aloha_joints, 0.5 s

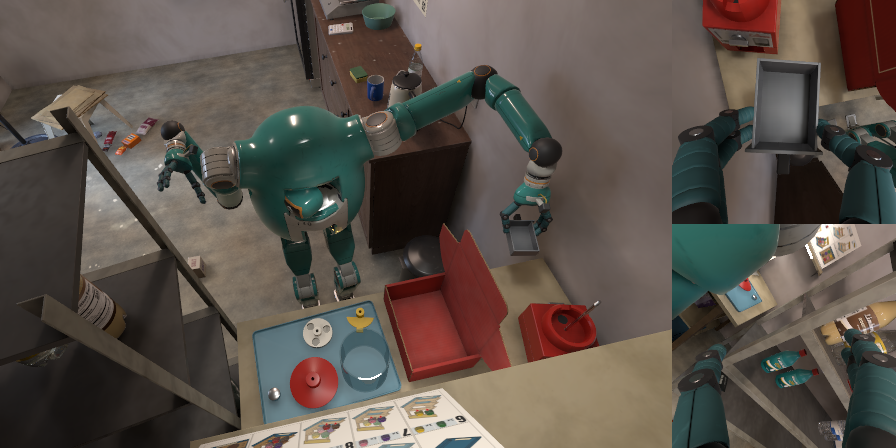R joints -13 5 144 138 146 -115 10, 1 -374 301, 97 5 -23, 22 -47 86, 126, tips 0 -75 146, 12 74 147, -12 74 147. L joints 109 121 -103 103 -71 69 -106, 376 544 235, 30 -9 -95, -30 -95 0, 62, tips 0 41 145, 12 -37 147, -12 -38 147. Torso joints 473. Base. Camera 849 -73 1132, -58 11 -81, 26 97 -6
[1.910, 2.113, -1.790, 1.805, -1.241, 1.197, -1.858, 0.49, 0.000, 0.041, 0.145, 0.012, -0.037, 0.147, -0.012, -0.038, 0.147, -0.226, 0.084, 2.509, 2.415, 2.557, -2.010, 0.172, 1.00, 0.000, -0.075, 0.146, 0.012, 0.074, 0.147, -0.012, 0.074, 0.147, 0.473, 0.000, 0.000, 0.000]

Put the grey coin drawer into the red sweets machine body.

[1.868, 2.086, -1.835, 1.768, -1.233, 1.131, -1.905, 0.37, 0.000, 0.012, 0.138, 0.012, -0.014, 0.142, -0.012, -0.014, 0.142, -0.227, 0.084, 2.509, 2.415, 2.556, -2.010, 0.172, 1.00, 0.000, -0.075, 0.146, 0.012, 0.074, 0.147, -0.012, 0.074, 0.147, 0.473, 0.000, 0.000, 0.000]
